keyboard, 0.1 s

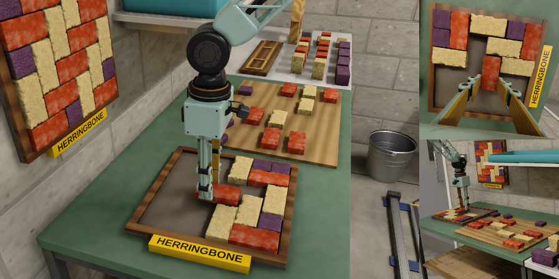R 4 556 707, 0 100 0, -27 0 -96, 51. Base. Camera 622, 0 52 85, 100 -1 0

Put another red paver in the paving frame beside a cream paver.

> d1 f3 s1 x12
